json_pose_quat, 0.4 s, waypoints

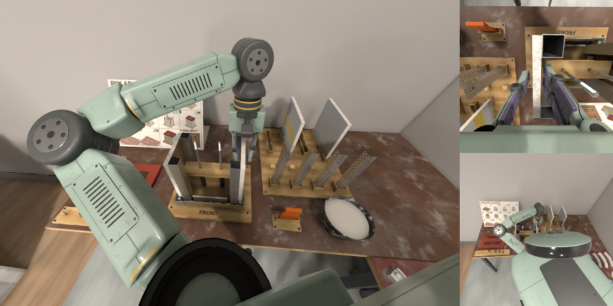R 516 -154 188, -13 5 -99, 37 93 0, 26. Base. Head -17 47. Camera 232 -24 529, 65 -20 -73, -30 -95 0
{"arm": {"position": [0.516, -0.154, 0.188], "rotation": [0.067, -0.187, -0.980, -0.012], "gripper": 0.026}, "base": [0.000, 0.000, 0.000], "head": [-0.302, 0.819]}

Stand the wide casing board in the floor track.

{"arm": {"position": [0.516, -0.153, 0.208]}}
